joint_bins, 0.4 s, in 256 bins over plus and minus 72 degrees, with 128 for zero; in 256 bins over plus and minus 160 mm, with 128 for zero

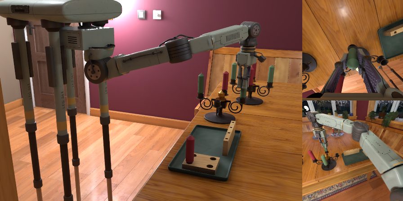R joints -10 106 -90 53 -77 100 76, 743 397 960, 0 -1 -100, -20 -98 1, 25. Torso joints 617. Base. Camera 1164 -1002 1324, -53 79 -30, 83 56 0

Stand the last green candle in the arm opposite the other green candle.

128 128 128 128 128 128 128 93 128 128 128 128
